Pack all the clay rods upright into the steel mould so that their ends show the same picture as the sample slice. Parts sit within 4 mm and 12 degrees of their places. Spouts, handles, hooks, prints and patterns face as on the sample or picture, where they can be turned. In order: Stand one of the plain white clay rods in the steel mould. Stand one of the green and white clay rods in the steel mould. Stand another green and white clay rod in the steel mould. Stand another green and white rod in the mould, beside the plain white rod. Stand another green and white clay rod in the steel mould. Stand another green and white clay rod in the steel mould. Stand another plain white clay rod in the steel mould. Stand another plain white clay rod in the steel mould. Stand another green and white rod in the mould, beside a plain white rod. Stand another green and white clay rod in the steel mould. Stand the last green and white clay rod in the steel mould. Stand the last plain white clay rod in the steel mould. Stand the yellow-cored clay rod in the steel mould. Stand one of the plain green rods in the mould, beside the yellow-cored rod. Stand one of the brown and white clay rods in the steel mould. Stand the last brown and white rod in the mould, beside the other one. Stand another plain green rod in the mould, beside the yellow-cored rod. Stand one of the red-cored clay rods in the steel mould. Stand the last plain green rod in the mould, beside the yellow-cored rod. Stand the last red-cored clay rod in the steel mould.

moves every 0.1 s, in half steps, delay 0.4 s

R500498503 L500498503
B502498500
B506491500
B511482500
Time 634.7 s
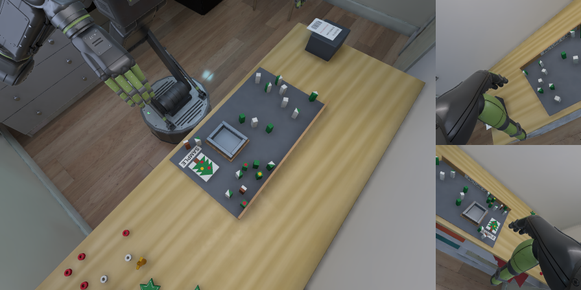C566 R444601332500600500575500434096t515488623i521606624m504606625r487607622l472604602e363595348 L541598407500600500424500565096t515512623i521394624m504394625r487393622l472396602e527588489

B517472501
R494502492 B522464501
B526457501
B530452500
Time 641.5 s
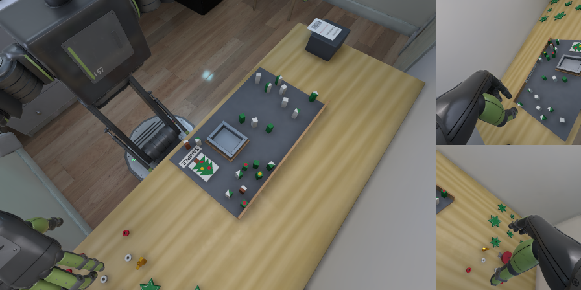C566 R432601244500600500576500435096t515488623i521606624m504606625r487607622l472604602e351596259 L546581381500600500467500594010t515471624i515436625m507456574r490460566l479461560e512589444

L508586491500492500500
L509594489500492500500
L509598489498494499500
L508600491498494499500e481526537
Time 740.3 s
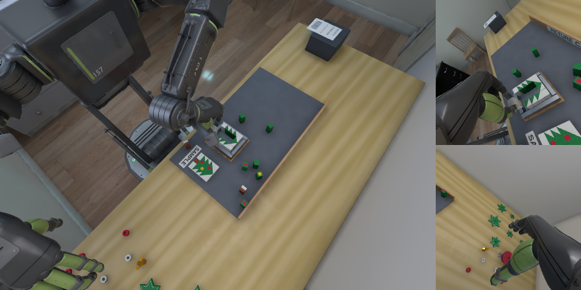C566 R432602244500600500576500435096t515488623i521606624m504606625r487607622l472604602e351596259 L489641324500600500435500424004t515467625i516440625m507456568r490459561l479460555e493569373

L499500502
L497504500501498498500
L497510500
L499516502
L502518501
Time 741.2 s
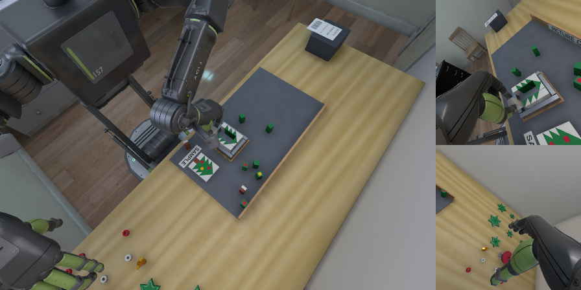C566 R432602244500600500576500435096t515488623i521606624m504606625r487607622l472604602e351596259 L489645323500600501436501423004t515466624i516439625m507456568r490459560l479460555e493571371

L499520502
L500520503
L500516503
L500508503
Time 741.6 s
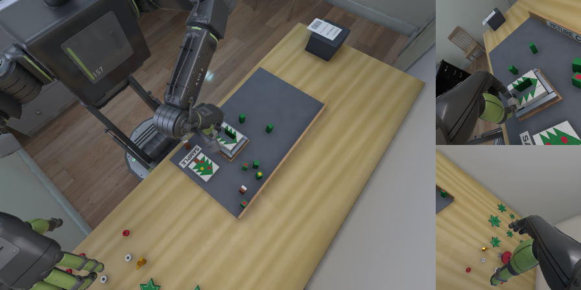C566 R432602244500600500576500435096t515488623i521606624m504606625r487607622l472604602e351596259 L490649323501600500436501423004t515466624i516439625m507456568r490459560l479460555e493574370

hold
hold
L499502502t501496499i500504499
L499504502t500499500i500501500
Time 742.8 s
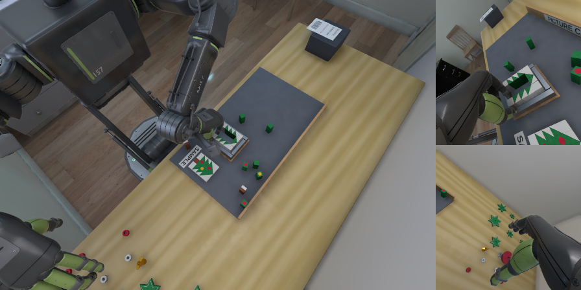C566 R432602244500600500576500435096t515488623i521606624m504606625r487607622l472604602e351596259 L489654322501600500436501423009t515470624i515436626m507456568r490459560l479460555e493576369

L541478465500526500500r500500502e491490495
L555488452500526500500m499500502
L560494449500524500500m499500502l500500501
L560500449500524500500r500500501
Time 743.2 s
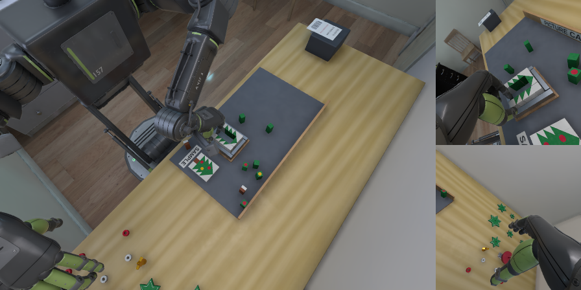C566 R432602244500600500576500435096t515488623i521606624m504606625r487607622l472604602e351596259 L492649320501600500428501430010t515471624i515435626m507456571r490460564l478460557e493574370

L559502448497526500500m500500502l501501501e497534482
L559504448497526500500e502548483
L559506448498526499500e499558480
L559508451498526499500e493556475
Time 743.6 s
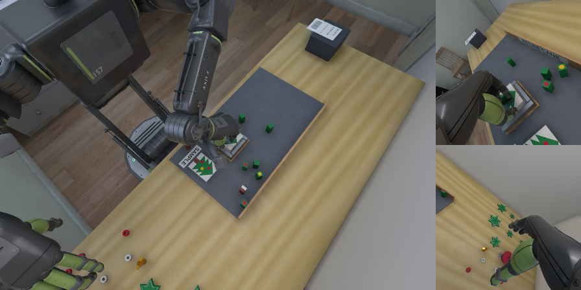C566 R432602244500600500576500435096t515488623i521606624m504606625r487607622l472604602e351596259 L503647310500600501418501443010t515471624i515435626m506456573r490460565l478460558e491576367

L551510457498526499500e492550482
L540510466498526499500e494540489
L526510480498520499500e497528495
L514508491498514499500e500518497
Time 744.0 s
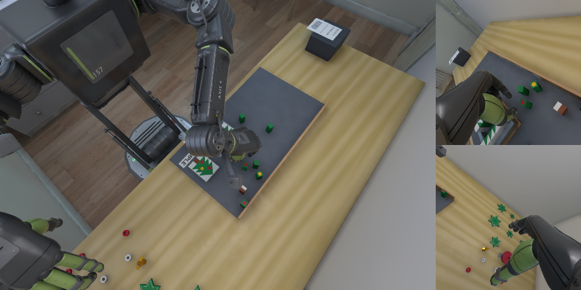C566 R432602244500600500576500435096t515488623i521606624m504606625r487607622l472604602e351596259 L517649297500600501408500462010t515471624i515435626m506456574r490460566l479461559e491587363

hold
L502500501
hold
hold
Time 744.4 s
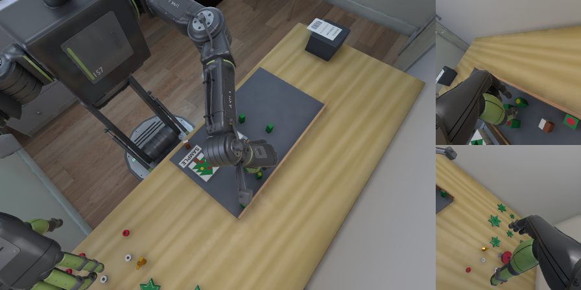C566 R432602244500600500576500435096t515488623i521606624m504606625r487607622l472604602e351595259 L523651292500600501403500475010t515471624i515435626m506456574r491460566l479461559e491592362

hold
hold
hold
L499496504499500502500
hold
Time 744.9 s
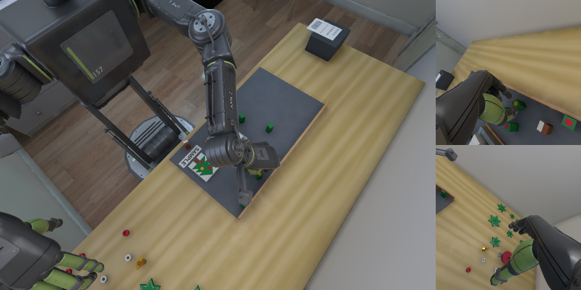C566 R432602244500600500576500435096t515488623i521606624m504606625r487607622l472604602e351595259 L524651291500600501403500477010t515471624i515435626m506456574r491460566l479461559e491593362

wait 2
L499506502501498498500
L497516500
L497518500e492524488
L500512503500498500500e495524496
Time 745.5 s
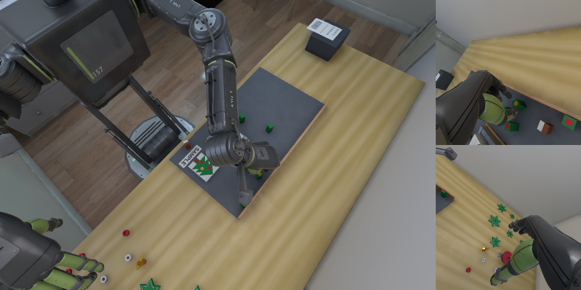C566 R432602244500600500576500435096t515488623i521606624m504606625r487607622l472604602e351595259 L524651291500600500403500477010t515471624i515435626m506456574r491460566l479461559e491593362

hold
L499500504
hold
hold
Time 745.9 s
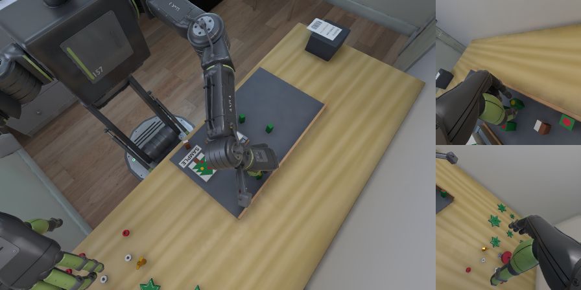C566 R432602244500600500576500435096t515488623i521606624m504606625r487607622l472604602e351596259 L524655291500600501403500475010t515471624i515435626m506456574r491460566l479461559e490596361

L500502503t500495500i500506500
L502504504
Lt500495500i500507500
Lt500499499i500503499
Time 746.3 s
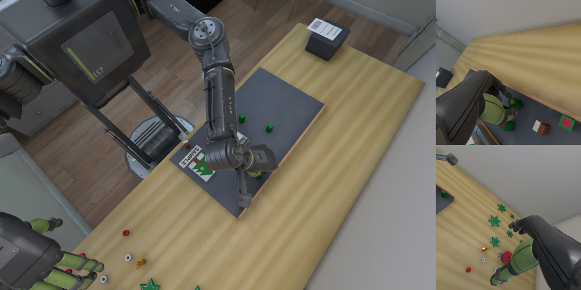C566 R432601244500600500576500435096t515488623i521606624m504606625r487607622l472604602e351596259 L524655291500600501403500475010t515471624i515435626m506456574r491460566l479461559e490597361

L500496503t500495498i501506498m500500498r500499498l500500499e500510497
L500492503i501505498m500500497r500500497l500500498e500510497
L499486504500504500500t501493499i501505499m500500497l500500497e506504502
L499478504500508500500t501494499m500500497r499500497e509498508
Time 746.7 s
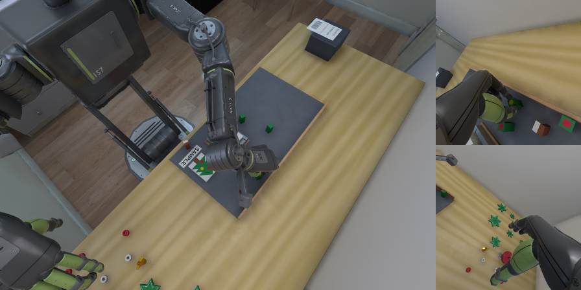C566 R432602244500600500576500435096t515488623i521606624m504606625r487607622l472604602e351596259 L524656291500600501403500475005t515468625i515440626m506456574r491460566l479461559e490597361

L498462506500516500500e518492519
L495446509500526500500i501506498m500500497l500499499e529478531
L489430519500536500500e542462547
L478420531500540500500e547452562
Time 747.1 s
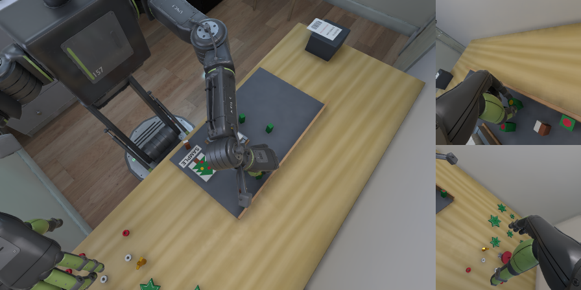C566 R432602244500600500576500435096t515488623i521606624m504606625r487607622l472604602e351596259 L524652291500600501402500479004t515467624i516440626m506456571r490460562l479461556e491598362

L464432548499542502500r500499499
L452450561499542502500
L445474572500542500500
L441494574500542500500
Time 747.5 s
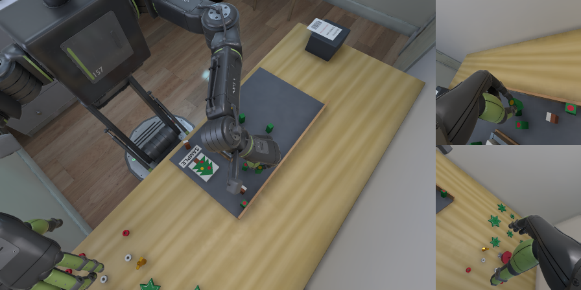C566 R432602244500600501576500435096t515488623i521606624m504606625r487607622l472604602e351595259 L521640294501600501400501502004t515467625i516441626m506456568r490460561l478460555e500591373

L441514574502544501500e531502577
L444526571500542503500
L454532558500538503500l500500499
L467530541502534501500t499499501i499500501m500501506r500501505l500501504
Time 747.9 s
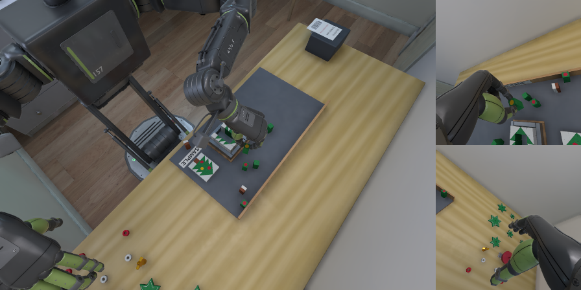C566 R432601244500600501576500435096t515488623i521606624m504606625r487607622l472604602e350595259 L510633308502600500406502533003t515467624i516441626m506456568r490459561l478460555e510587391

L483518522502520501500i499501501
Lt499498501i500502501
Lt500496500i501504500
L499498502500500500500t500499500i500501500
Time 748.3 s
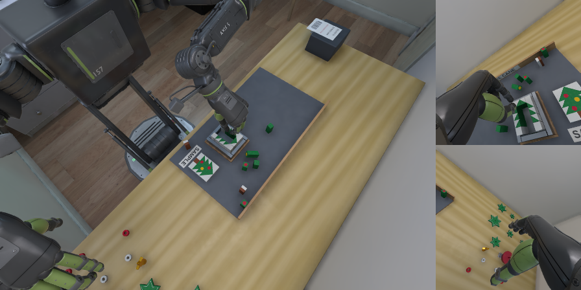C566 R432601244500600500576500435096t515488623i521606624m504606625r487607622l472604602e351596259 L501639320502600500419502559000t516462624i517446625m506456570r490459562l478460556e515590405

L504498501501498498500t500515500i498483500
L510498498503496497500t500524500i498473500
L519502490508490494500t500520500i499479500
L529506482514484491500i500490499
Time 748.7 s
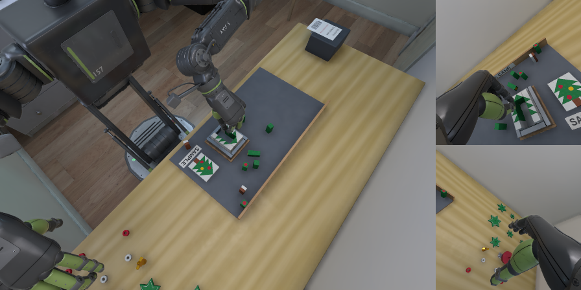C566 R432602244500600501576500435096t515488623i521606624m504606625r487607622l472604602e351596259 L500640321501600500421501561000t515460625i517447626m506457574r490460566l478461559e515591406

L534508479518478489500
L534510479522474487500
L534510479525472487500
L534512479523472488500
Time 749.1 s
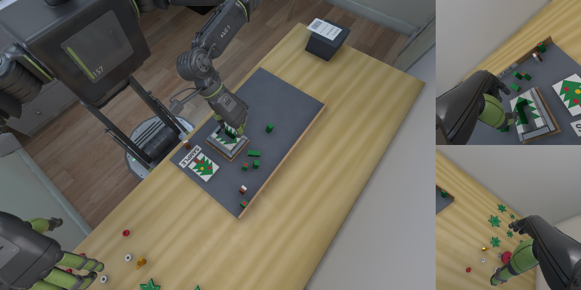C566 R432601244500600500576500435096t515488623i521606624m504606625r487607622l472604602e351596259 L504641319505600506417501555027t515482625i515423626m506457574r490460566l478461559e514590400

L536512481523472488500
L534514482525472490500
L534516482525474493500
L534518482524476494500
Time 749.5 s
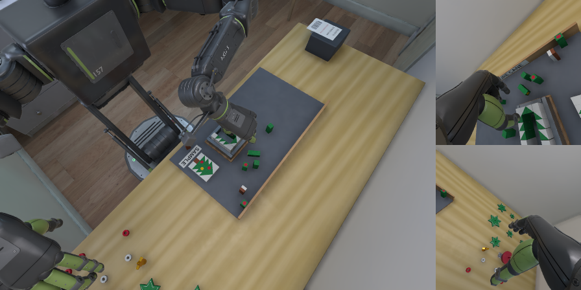C566 R432602244500600500576500435096t515488623i521606624m504606625r487607622l472604602e351596259 L512643314510596525407500538029t515484625i515423625m506457574r490460566l478461559e508589385

L527514487518480495500
L517510493511488496500
L507506501504494498500
L503502505501498498500
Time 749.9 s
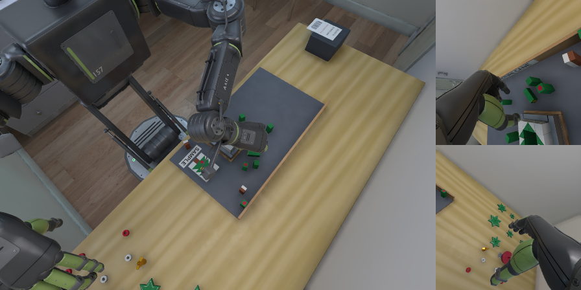C566 R432602244500600500576500435096t515488623i521606624m504606625r487607622l472604602e351596259 L519647310508589545402500518029t515484625i515423625m506457574r490460566l478461559e498593370

L502498504
hold
hold
L499506502
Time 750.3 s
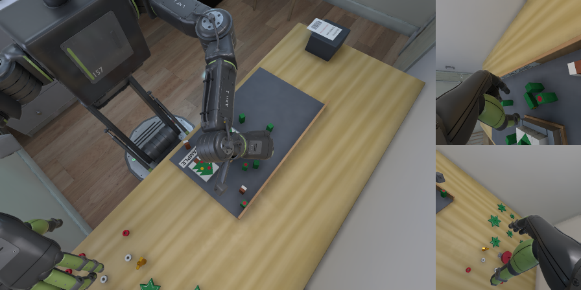C566 R432601244500600500576500435096t515488623i521606624m504606625r487607622l472604602e351596259 L522649310507586550401500512029t515484625i515423625m506457574r490460566l478461559e494595365

L499520502
L500532503
L500538503500498500500
L500538500
L500534500497498500500e494536495
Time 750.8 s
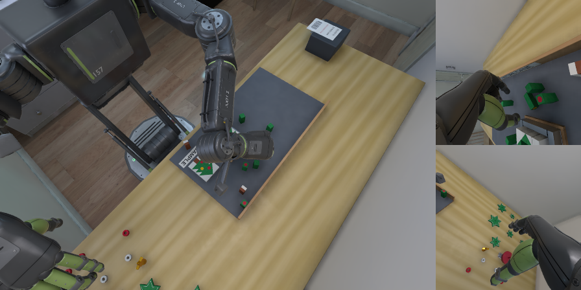C566 R432602244500600500576500435096t515488623i521606624m504606625r487607622l472604602e351596259 L521651309507586550401501512029t515484625i515423625m506457574r490460566l478461559e494596365

L499526502e495532496
L499518504e495526496
L500508503
hold
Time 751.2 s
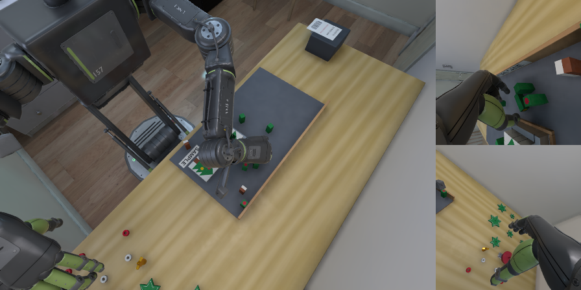C566 R432602244500600500576500435096t515488623i521606624m504606625r487607622l472604602e351596259 L522659309506586550401500511029t515484625i515423625m506457574r490460566l478461559e493602364

hold
Lt500496500i500502500
Lt500493500i500504500
Li500504500
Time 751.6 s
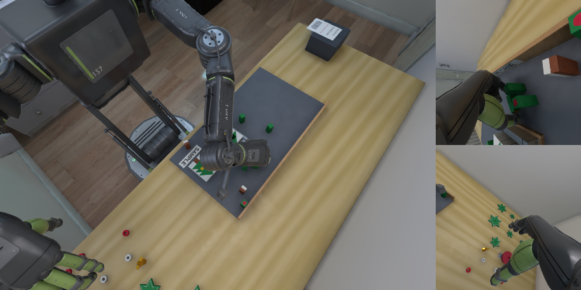C566 R432602244500600500576500435096t515488623i521606624m504606625r487607622l472604602e350595259 L522662309506587550401500511029t515484625i515423625m506457574r490460566l478461559e493606364

Lt500495500i500504500
Lt500498499i500502500
Lt500496499i500504500m500500498r500500498l501500498
Lm500500497r500500497
Lt500495499i500505499m500500497r500500497l501500497
